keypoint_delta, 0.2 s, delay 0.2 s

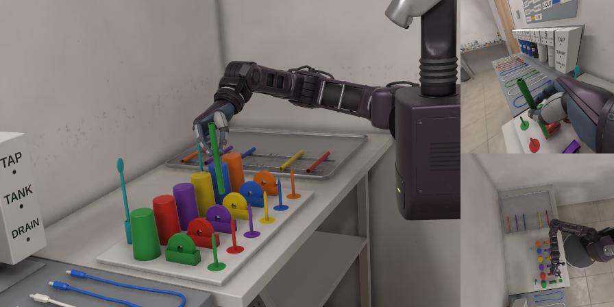R -59 338 1144, 16 68 -72, -98 6 -17, 1, tips 13 31 104, 13 50 105, 6 37 54, -9 35 48, -18 34 44. Base. Camera 555, -3 29 96, 100 9 0

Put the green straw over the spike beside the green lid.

R474541431517463477518461473t501507498i501493498m500500500r500500500l500499500 B500500500
